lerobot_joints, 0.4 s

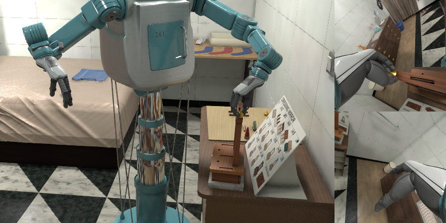R joints -43 33 72 123 76 -84 -21, 189 -540 395, -1 1 -100, 100 -1 -1, 96, tips 15 -12 123, 21 106 124, 4 106 125. L joints 73 7 -86 44 114 -63 -73, 518 2 308, 0 -3 -100, 12 99 -3, 18, tips 14 -30 124, 24 -63 125, 6 -63 125. Torso joints 552. Base. Camera 1310 -1065 832, -69 62 -38, 66 75 1
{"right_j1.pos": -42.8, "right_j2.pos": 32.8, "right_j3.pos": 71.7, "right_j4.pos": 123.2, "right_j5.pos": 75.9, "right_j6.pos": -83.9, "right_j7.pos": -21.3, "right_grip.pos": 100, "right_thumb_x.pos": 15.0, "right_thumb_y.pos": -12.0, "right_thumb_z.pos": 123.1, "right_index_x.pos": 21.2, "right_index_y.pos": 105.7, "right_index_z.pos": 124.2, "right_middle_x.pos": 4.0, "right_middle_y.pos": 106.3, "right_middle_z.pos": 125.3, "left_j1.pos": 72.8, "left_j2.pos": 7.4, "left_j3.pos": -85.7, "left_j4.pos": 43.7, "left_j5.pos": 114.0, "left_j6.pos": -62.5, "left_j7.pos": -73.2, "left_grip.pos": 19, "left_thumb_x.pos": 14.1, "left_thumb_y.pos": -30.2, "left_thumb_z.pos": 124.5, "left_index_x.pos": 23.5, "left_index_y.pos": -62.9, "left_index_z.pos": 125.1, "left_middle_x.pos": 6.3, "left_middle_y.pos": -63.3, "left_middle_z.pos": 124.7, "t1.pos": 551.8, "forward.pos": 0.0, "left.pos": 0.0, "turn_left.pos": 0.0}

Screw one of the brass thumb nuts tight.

{"right_j1.pos": -42.8, "right_j2.pos": 32.8, "right_j3.pos": 71.7, "right_j4.pos": 123.2, "right_j5.pos": 75.9, "right_j6.pos": -83.9, "right_j7.pos": -21.3, "right_grip.pos": 100, "right_thumb_x.pos": 15.0, "right_thumb_y.pos": -12.0, "right_thumb_z.pos": 123.1, "right_index_x.pos": 21.2, "right_index_y.pos": 105.6, "right_index_z.pos": 124.3, "right_middle_x.pos": 4.0, "right_middle_y.pos": 106.3, "right_middle_z.pos": 125.3, "left_j1.pos": 75.2, "left_j2.pos": 15.6, "left_j3.pos": -93.7, "left_j4.pos": 61.9, "left_j5.pos": 106.7, "left_j6.pos": -44.7, "left_j7.pos": -43.9, "left_grip.pos": 24, "left_thumb_x.pos": 14.0, "left_thumb_y.pos": -27.2, "left_thumb_z.pos": 124.4, "left_index_x.pos": 23.9, "left_index_y.pos": -65.6, "left_index_z.pos": 125.1, "left_middle_x.pos": 6.3, "left_middle_y.pos": -65.2, "left_middle_z.pos": 124.8, "t1.pos": 551.8, "forward.pos": 0.1, "left.pos": -0.1, "turn_left.pos": 0.0}
